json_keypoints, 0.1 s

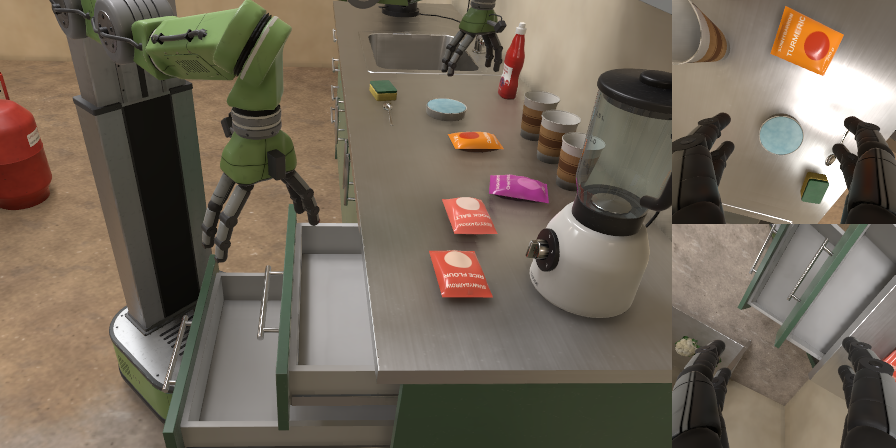R 680 -238 1089, 0 0 -100, 17 99 0, 126, tips 18 -74 147, 18 74 147, -18 74 147, -18 -74 147. L 485 639 1077, 0 0 -100, -40 -91 0, 126, tips 18 74 145, 18 -68 147, -18 -68 147, -18 68 147. Camera 1154 -617 1515, -55 61 -57, 73 68 3
{"right": {"points": [680.3, -238.9, 1209.3, 667.6, -310.3, 1089.1, 692.2, -166.3, 1089.6], "thumb": [18.4, -73.8, 146.7], "index": [18.4, 73.7, 146.7], "middle": [-18.4, 73.7, 146.7], "ring": [-18.4, -73.6, 146.7]}, "left": {"points": [485.5, 638.6, 1197.5, 455.5, 571.8, 1077.6, 514.5, 705.4, 1077.4], "thumb": [18.4, 74.2, 144.6], "index": [18.4, -68.0, 146.7], "middle": [-18.4, -68.0, 146.7], "ring": [-18.4, 68.0, 146.8]}}

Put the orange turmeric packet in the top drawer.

{"right": {"points": [672.4, -295.0, 1208.3, 657.4, -366.6, 1088.4, 688.1, -223.7, 1088.2]}, "left": {"points": [519.4, 608.2, 1194.2, 481.8, 545.2, 1074.5, 556.7, 670.6, 1074.0], "thumb": [18.4, 82.4, 141.8], "index": [18.4, -82.2, 142.0], "middle": [-18.4, -82.2, 142.0], "ring": [-18.4, 82.2, 142.0]}}
